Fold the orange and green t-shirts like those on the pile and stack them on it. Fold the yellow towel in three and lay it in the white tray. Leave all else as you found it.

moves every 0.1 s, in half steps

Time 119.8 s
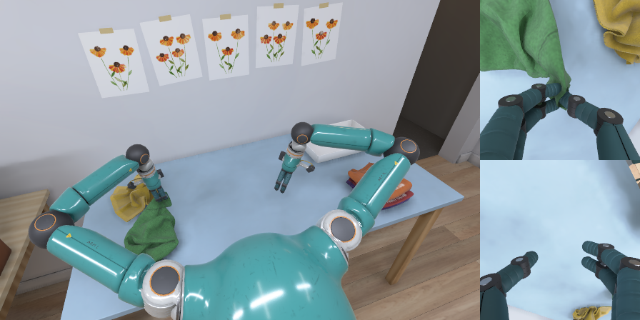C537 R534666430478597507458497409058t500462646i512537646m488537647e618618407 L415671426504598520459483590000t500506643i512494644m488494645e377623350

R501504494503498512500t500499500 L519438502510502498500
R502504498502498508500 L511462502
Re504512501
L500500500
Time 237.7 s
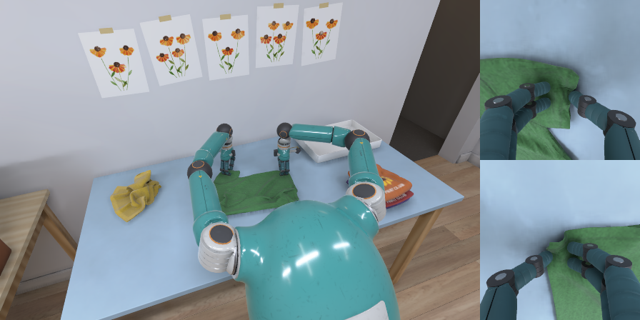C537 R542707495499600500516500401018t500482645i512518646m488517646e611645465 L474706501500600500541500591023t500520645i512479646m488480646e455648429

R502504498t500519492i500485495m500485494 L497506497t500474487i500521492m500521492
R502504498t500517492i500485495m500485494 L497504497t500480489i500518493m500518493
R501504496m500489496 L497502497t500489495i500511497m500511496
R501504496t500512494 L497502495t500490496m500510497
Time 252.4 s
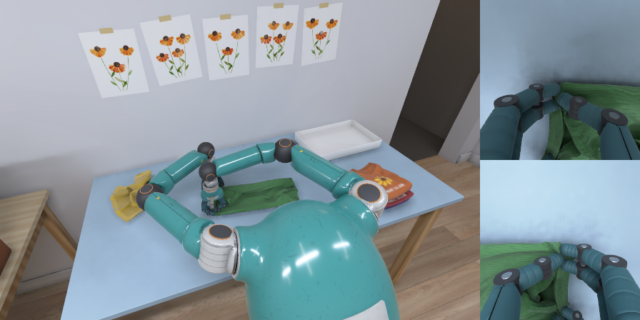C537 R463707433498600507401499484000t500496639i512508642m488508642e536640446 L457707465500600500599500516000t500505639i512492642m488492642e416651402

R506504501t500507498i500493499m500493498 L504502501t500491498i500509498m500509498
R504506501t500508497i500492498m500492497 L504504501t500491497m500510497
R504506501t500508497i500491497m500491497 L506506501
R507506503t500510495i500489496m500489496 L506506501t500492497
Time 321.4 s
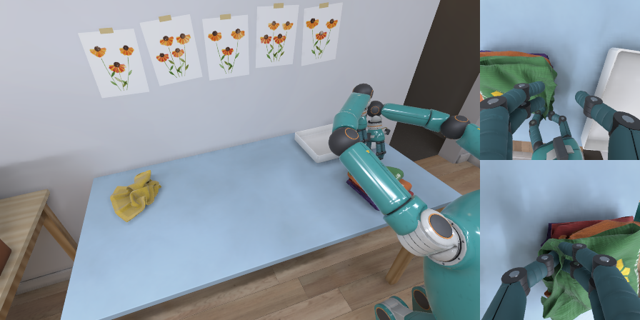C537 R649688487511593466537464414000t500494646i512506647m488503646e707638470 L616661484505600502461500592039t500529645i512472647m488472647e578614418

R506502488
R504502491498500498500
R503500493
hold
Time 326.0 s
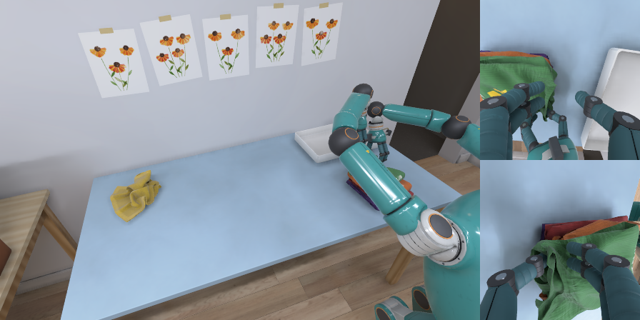C537 R650688485511592464536462415022t500480645i512519647m488519647e709638471 L616661484505600502461500592039t500529645i512472647m488472647e578614418

R497494507t500495500i500505500m500506500
R496490509m500501500
R496488511502500502500t500501500m500499500
R497486513505500503500
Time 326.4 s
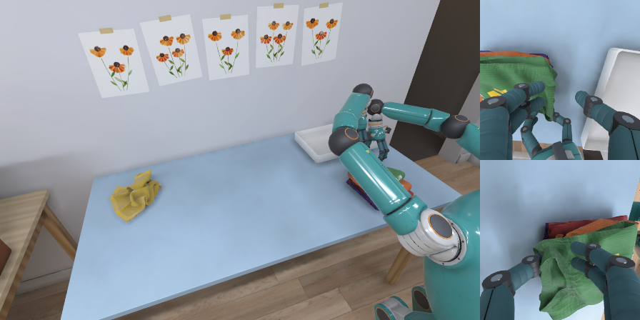C537 R649685488511593465536463414027t500477645i512522647m488522647e707637470 L616661484505600502461500592039t500529645i512472647m488472647e578614418

R496484517507500503500
R497480521509500502500
R498470519511500504500e501474496
R502460516515500505500e516466496
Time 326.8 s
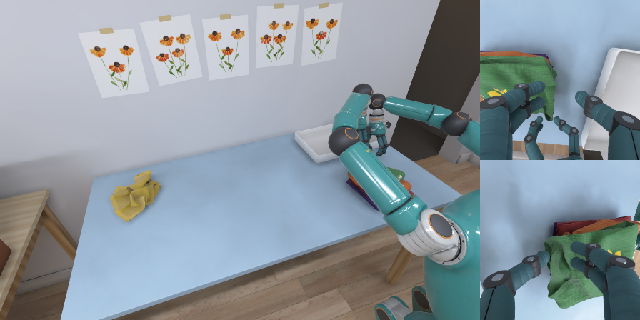C537 R648680492508596472537471412026t500478645i512522647m488521647e706634469 L616661484505600502461500592039t500529645i512472647m488472647e578614418

R511448512520500506500e533460499
R518440506522500507500
R522432497522500507500
R526434490522500507500
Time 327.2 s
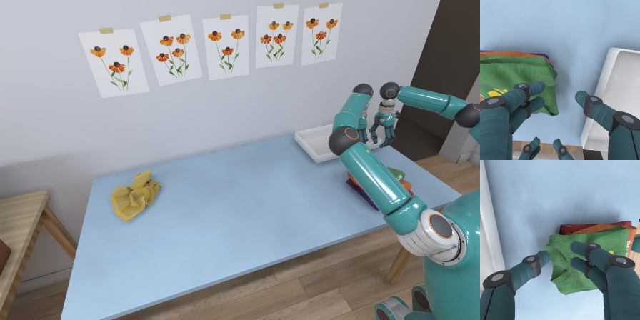C537 R652667493504599488538488408026t500478645i512522647m488521647e715625469 L616661484505600502461500592039t500529645i512472647m488472647e578614418

R526436486520500508500
R523444484518500506500e547462489
R514468491511500504500e529474491
R505490497504500501500e510492498
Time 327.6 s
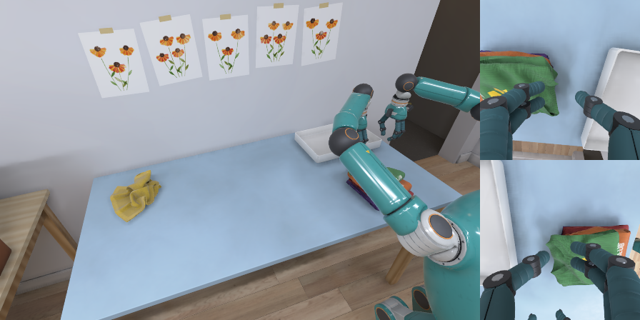C537 R656657491499600500538500408026t500478645i512522647m488521647e725618467 L616661484505600502461500592039t500529645i512472647m488472647e578614418

hold
hold
R502502489 L506500488
R505504476500498500500 L513500475500498500500t500499500i500501500m500501500
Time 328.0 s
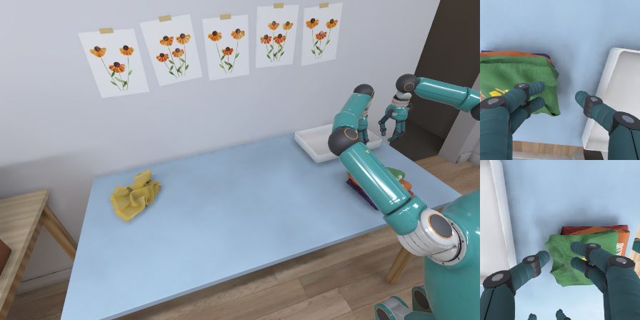C537 R656657489500600500539500408026t500478645i512522647m488521647e725618467 L616661482505600502461500592039t500529645i512472647m488472647e577614418

R507506466498494500500 L518500461t500496499i500503499m500503499
R507508457498494502500 L522502454500496500500t500497500i500502500m500503500e480484476
R508510455498494502500 L523502450t500494499i500505499m500505499
R510512455498492502500 L525504449500496500500t500499500i500502500m500502500
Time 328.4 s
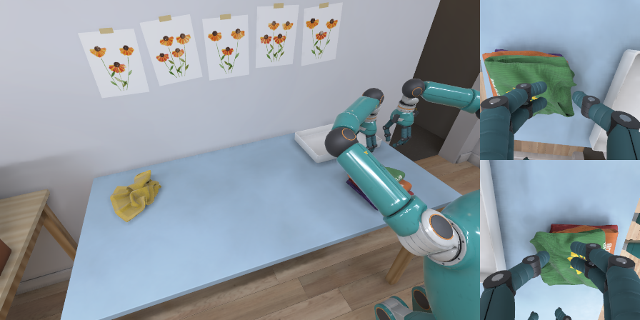C537 R658659480498600499543500410026t500478645i512522647m488521647e730618468 L621661472504600502458500591031t500524645i512476646m488476646e573611413

R510514455498492502500 L523506450500496498500t500494498i500504499m500504499
R508514455498494500500 L523508450500496498500t500499501i500501501m500501501
R508514455498494500500e514500499 L523508450500496500500t500495499i500503499m500503499
R507516457498492502500e516500498 L526510451500496500500t500501501i500501501m500501501
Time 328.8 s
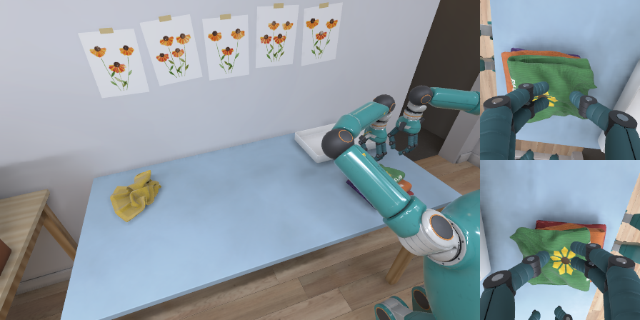C537 R660662470497600498548500412026t500478645i512522647m488521647e734619468 L627663461505600503455499590025t500520644i512478646m488479646e569609409

R507518459498492502500e516500498 L526512451498496500500t500496499i500504499m500504499
R507520459498494502500 L526514451t500502501i500500501m500500501
R506522462 L524516453500498498500
R504524462 L525520455
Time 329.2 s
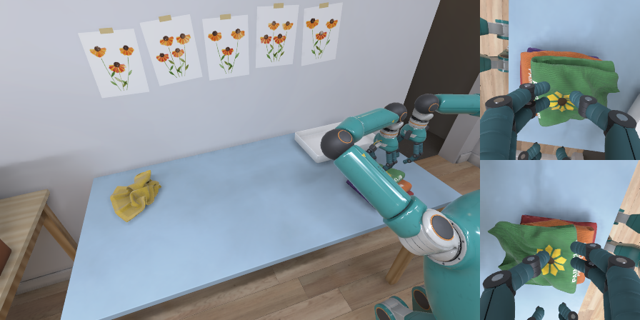C537 R661667461496600498551500414026t500478645i512522647m488521647e737620468 L632667450505600503454500589025t500522645i512479647m488479647e568608407

R504526464 L523524456
R505528466 L523528458
R505530470 L524532460e504496501
R504532472 L522536462
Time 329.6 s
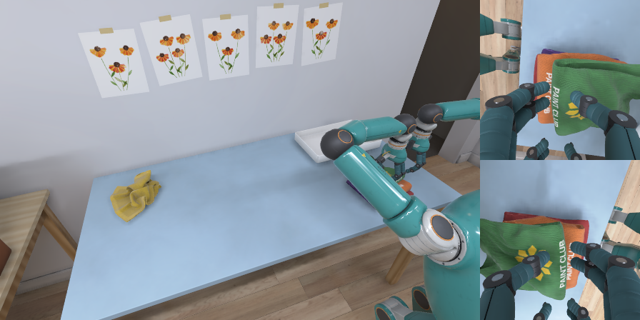C537 R662673454496600498551500414026t500478645i512522647m488521647e738622468 L637673441505600503454500589026t500522645i512479647m488479647e568608407

R503540479 L516542472
R501546487 L509550484
R499552496e499520506 L503554493
R498554498e499520506 L500554498
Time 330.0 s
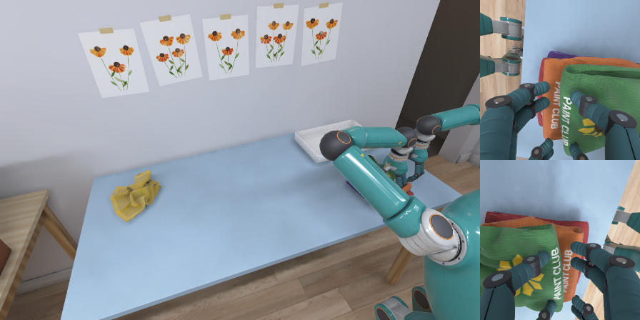C537 R662684451496600497551500414026t500478645i512522647m488521647e738626469 L639684438505600503454500589026t500522645i512479647m488479647e568611409

R500544500 L500544500
R500532500 L500532500
R500516500 L500516500
hold
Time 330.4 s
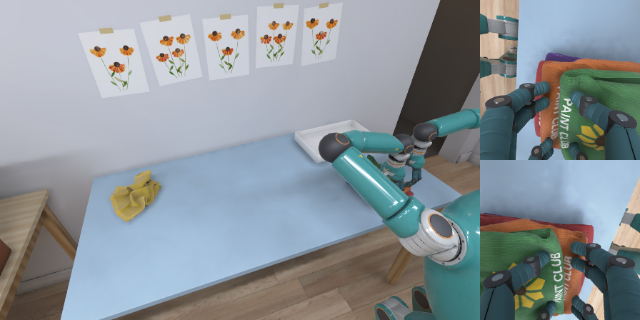C537 R662690451496600497551500414026t500478645i512522647m488521647e738629470 L639690438505600503454500589026t500522645i512479647m488479647e568614411

R500500500
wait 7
Lt500500501
hold
Rt500500501
hold
hold
Lt500501500
hold
hold
L500502500
Rt500500499
hold
Lt500500499
Rt500499500
hold
Lt500501500
hold
hold
hold
Lt500500501
hold
hold
hold
Rt500500501
hold
hold
